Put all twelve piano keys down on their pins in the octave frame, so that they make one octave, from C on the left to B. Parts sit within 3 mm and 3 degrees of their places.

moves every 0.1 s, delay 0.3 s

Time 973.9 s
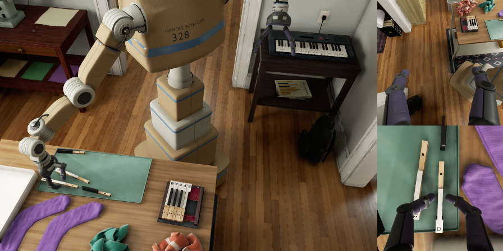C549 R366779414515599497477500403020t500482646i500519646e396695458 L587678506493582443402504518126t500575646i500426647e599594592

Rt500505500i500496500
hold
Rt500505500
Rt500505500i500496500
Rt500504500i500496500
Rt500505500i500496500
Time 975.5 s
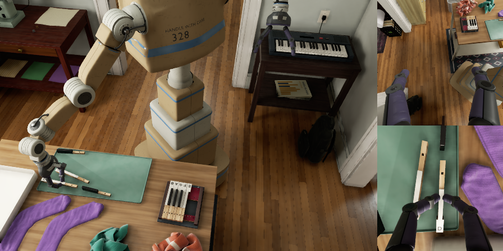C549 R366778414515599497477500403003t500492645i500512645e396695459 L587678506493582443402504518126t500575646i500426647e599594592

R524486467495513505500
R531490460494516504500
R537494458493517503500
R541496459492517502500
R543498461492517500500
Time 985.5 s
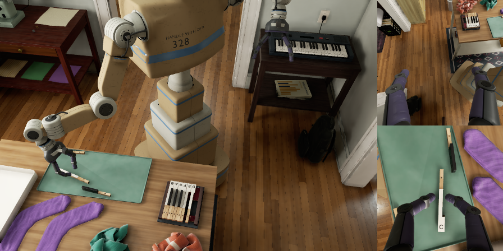C549 R377771424537592484460500408020t500482646i500518647e414714461 L587686507493582443402504518126t500575646i500426647e601604593

R499506497
R499511496
R499514497
R499516498
R498515498
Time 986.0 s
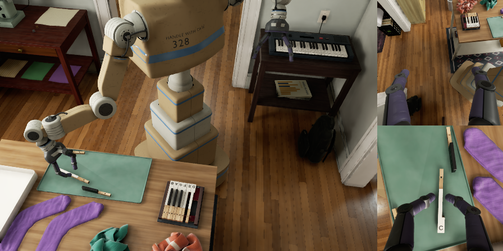C549 R377772423537592484460500408020t500482646i500518647e414714461 L587686507493582443402504518126t500575646i500426647e601604593

R498513498500500500500
R498510498
R498508498
R499505498
hold
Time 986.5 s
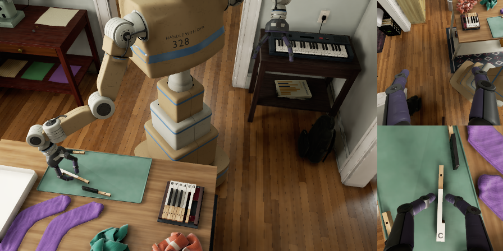C549 R377779423537591484460500408020t500482646i500518647e413713460 L587686507493582443402504518126t500575646i500426647e601604593

hold
Rt500505500i500495500
hold
Rt500506500i500495500
Rt500505500i500495500
Rt500505500i500495500
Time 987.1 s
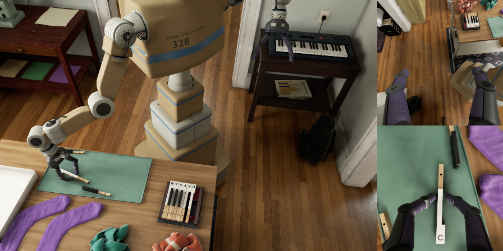C549 R377780423537591484460500408015t500484646i500516647e413713460 L587686507493582443402504518126t500575646i500426647e601604593

Rt500501500i500499500
Rt500510495i500485493
Rt500519489i500472484
Rt500526485i500463476
Rt500524486
R499500498
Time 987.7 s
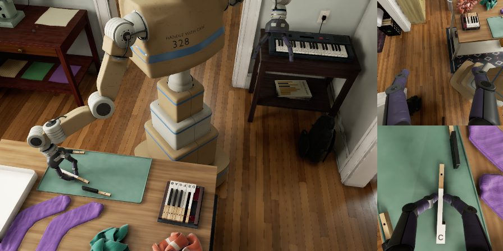C549 R377780423537591484460500408006t500490646i500512647e413713460 L587686507493582443402504518126t500575646i500426647e601604593

R499497498
R500491498
R502483497
R510480493500504500500
R522481487501508500500
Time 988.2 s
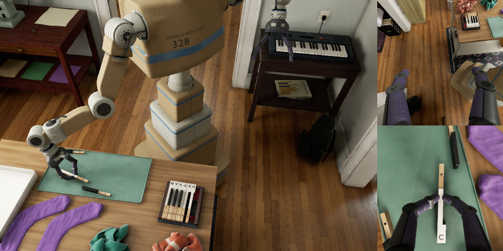C549 R377779423537592484460500408003t500491645i500511646e413713460 L587686507493582443402504518126t500575646i500426647e601604593

R535483482500512499500
R544488478500514499500
R548493477500515500500
R550496477500516500500
R551498477500517499500
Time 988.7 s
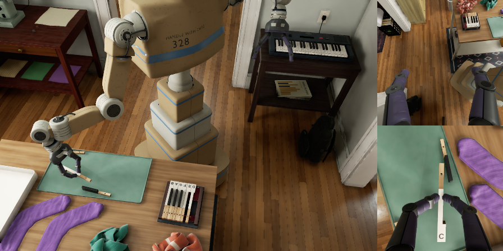C549 R386769419534592480450500413003t500491645i500511646e423717461 L587686507493582443402504518126t500575646i500426647e601604593

R551499478500516499500
R550500480499515500500
R551501481499516500500
R553501481500516500500
R552501482500515500500
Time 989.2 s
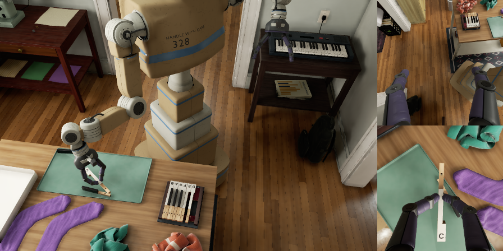C549 R412766407527592471427500431003t500491645i500511646e443720467 L587686507493582443402504518126t500575646i500426647e601604593

R552502482500516500500
R552502484500516499500
R554503485500515499500
R555504485500515500500
R553504487500515500500
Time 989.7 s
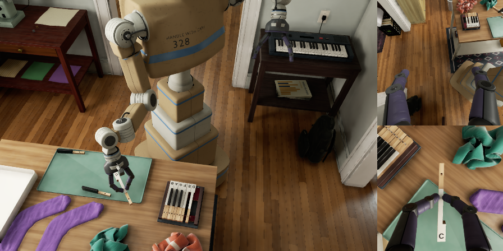C549 R440765398516592465411499455003t500491645i500511646e452722476 L587686507493582443402504518126t500575646i500426647e601604593

R553504488500515500500
R552504489500515500500
R550503490500515500500
R548503491500514500500
R545503491500512500500
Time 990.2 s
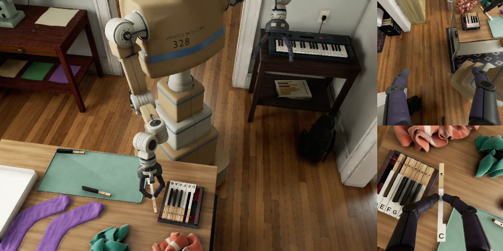C549 R469766392506592462402498481003t500491645i500511646e453720472 L587686507493582443402504518126t500575646i500426647e601604593

R541503493500511500500
R537503495500510500500
R532504496500508500500
R527505496500507499500
R522506496500506499500
